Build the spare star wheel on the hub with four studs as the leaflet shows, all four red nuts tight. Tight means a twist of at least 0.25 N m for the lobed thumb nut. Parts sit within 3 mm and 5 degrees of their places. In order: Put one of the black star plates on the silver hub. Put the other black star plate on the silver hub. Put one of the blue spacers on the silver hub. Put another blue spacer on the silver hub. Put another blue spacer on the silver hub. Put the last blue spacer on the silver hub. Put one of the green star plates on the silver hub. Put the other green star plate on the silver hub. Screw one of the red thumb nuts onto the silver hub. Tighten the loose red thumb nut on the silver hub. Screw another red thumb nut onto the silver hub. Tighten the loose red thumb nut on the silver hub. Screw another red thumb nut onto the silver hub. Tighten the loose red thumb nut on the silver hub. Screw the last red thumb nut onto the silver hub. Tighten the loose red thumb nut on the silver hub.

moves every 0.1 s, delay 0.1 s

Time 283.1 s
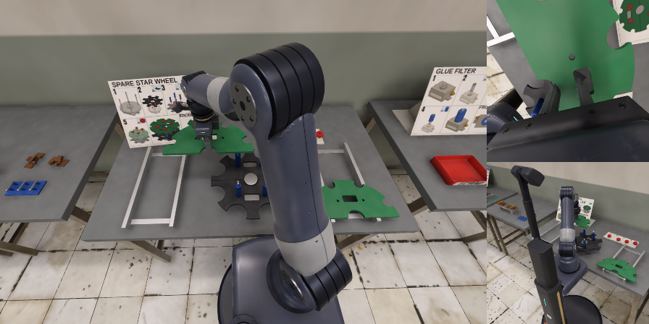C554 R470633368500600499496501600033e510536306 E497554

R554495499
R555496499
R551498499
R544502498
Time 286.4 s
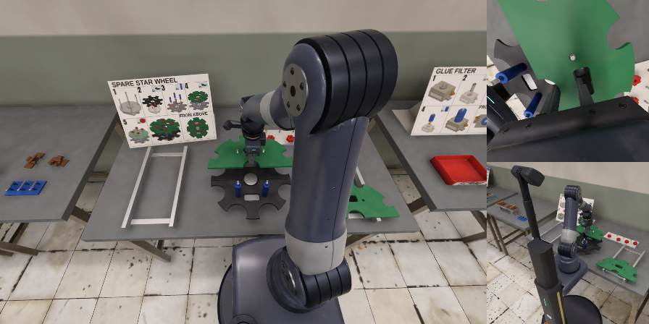C554 R506646362500600500497500600033e525531303 E497554

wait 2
R500500499500500500513
hold
R501499500
R501499500
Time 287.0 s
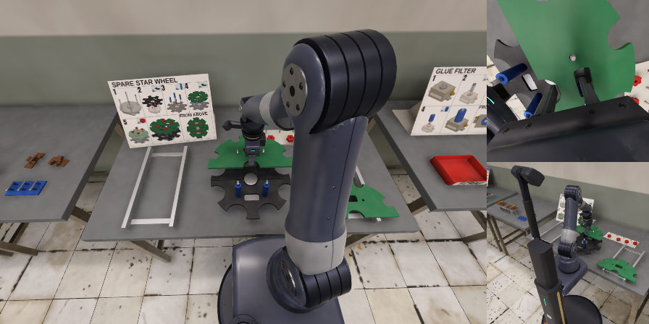C554 R506646362500600500497500600046e525531303 E497554

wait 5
R500500499
hold
R501500500
hold
R501498499
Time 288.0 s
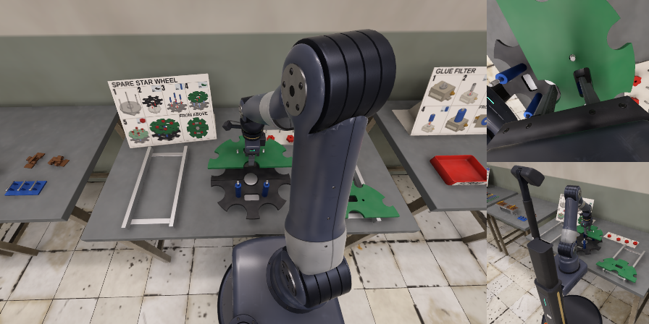C554 R506646362500600500497500600046e525531303 E497554

R501489499
R503480498
R515474494
R528473489
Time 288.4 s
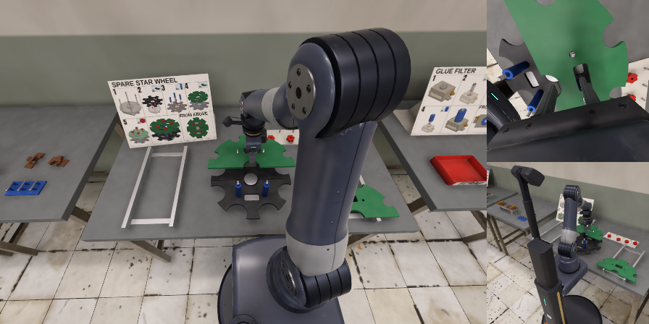C554 R507640361500600500497500600046e526529300 E497554

R540481484
R547493481500500500504
R549501480
R550505480
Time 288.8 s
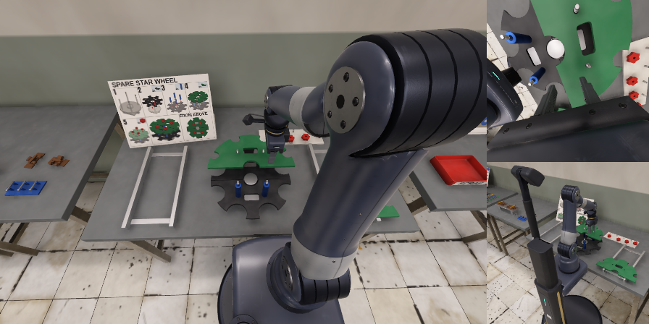C554 R527634354499600500497500600050e535525287 E497554

R550508480
R549510480
R549511480
R550512481
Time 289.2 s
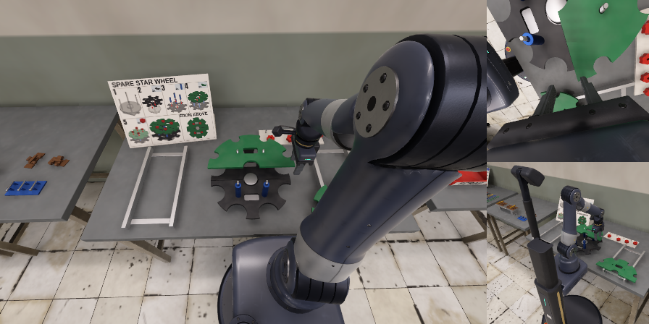C554 R546638346499600500497500600050e538524284 E497554

R548513481
R549514480
R548514481
R548515481
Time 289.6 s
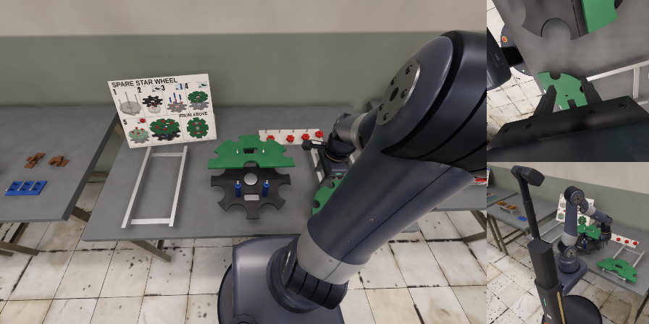C554 R570645337499600500497500600050e546525285 E497554

R547516481
R547518481
R546521482
R543522484
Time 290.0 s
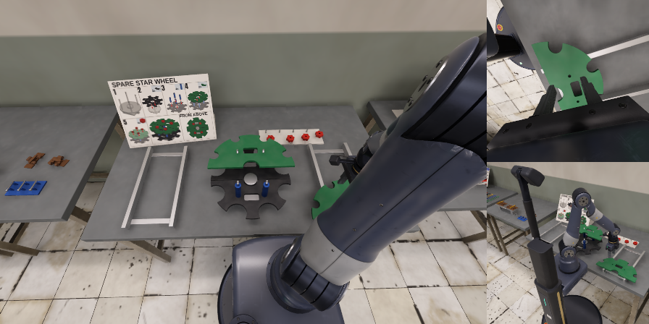C554 R588651330499600500497500600050e554526288 E497554

R535524487
R523522491500499499500
R512516495
R504508498
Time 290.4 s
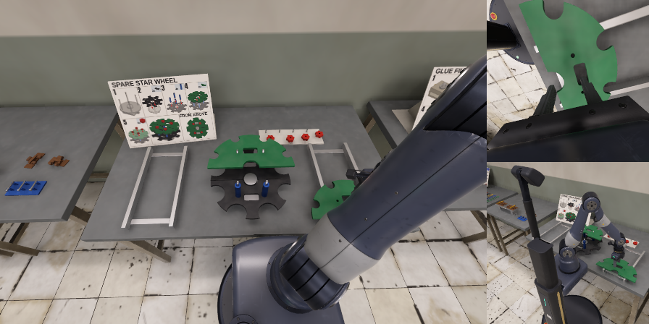C554 R601661325499600500496500600050e567532294 E497554

R501503500
R500501500
hold
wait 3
R499500500
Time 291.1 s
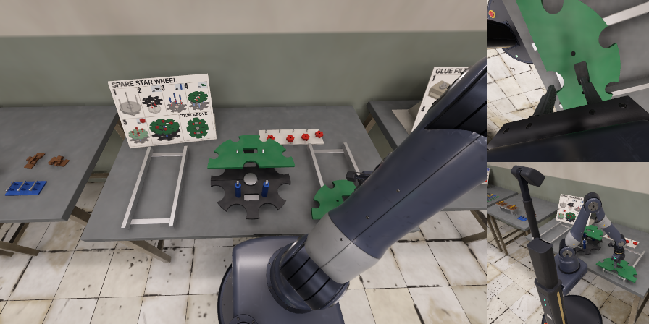C554 R602662325500600500496500600050e568533294 E497554

hold
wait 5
R500507501
R501514502
R501519502
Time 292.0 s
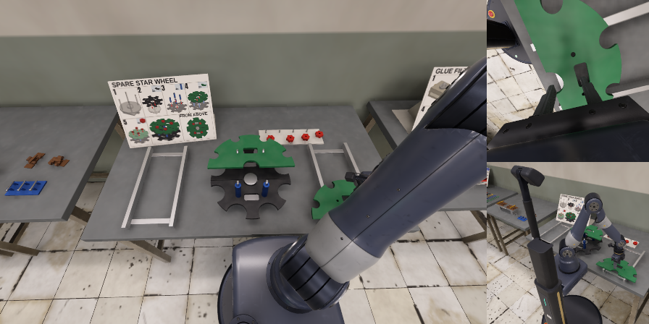C554 R602665326500600500496500600050e570534296 E497554

R500520501
R500517500
R500513500
R500507500
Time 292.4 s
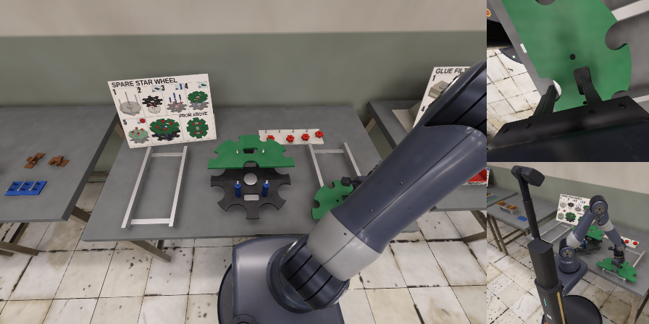C554 R602673326500600500496500600050e575539301 E497554

hold
hold
R500499499500500500460
R500499499500500500460
R499500500500500500460
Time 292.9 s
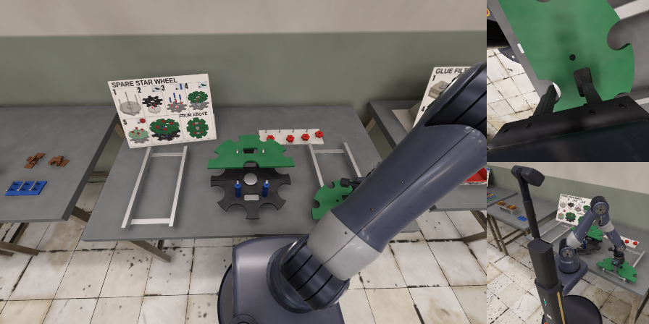C554 R602674326500600500496500600047e576539301 E497554

R499500500500500500462
hold
hold
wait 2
R500490500
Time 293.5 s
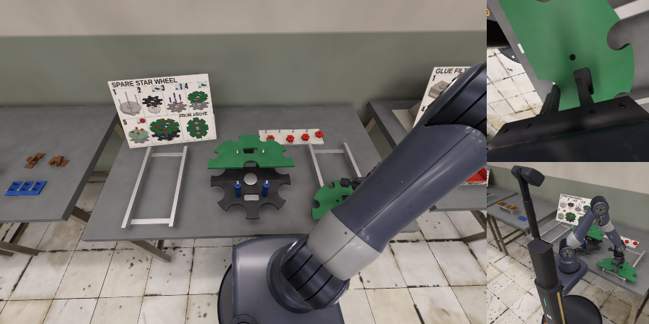C554 R602674326500600500496500600033e575539301 E497554

R500478500
R498464501500502500500
R495454502500505500500
R489449504500511500500
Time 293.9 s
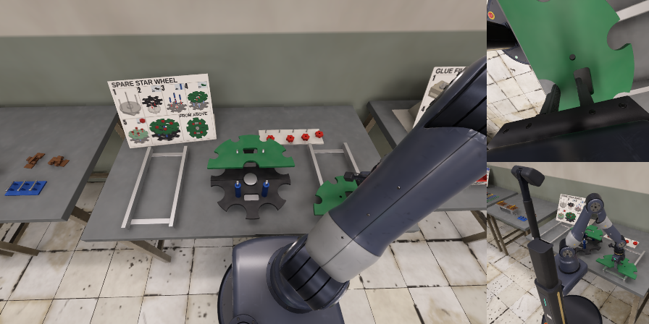C554 R601659326500600500500500600033e566531293 E497554

R482453506500517500500
R475459509500524500500
R471467510500528500500
R469474510501529500500
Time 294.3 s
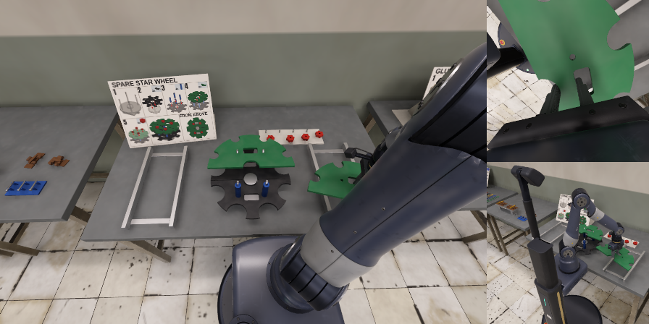C554 R592643329500600499529501596033e554526285 E497554

R469480509501529500500
R469485509500529500500
R469488509500530500500
R469491508500530501500
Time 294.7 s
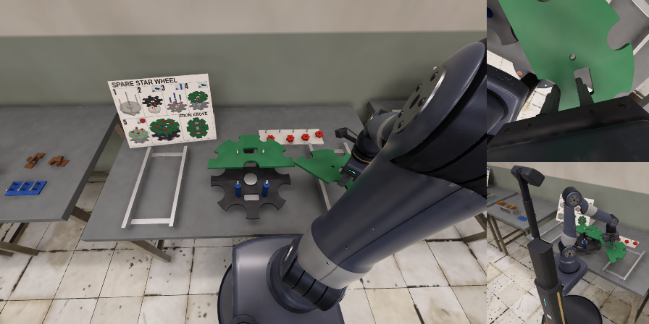C554 R577634334501600499572500569033e543523277 E497554

R470493507501529501500
R470494506501529500500
R469496505500529500500
R468497505500530500500
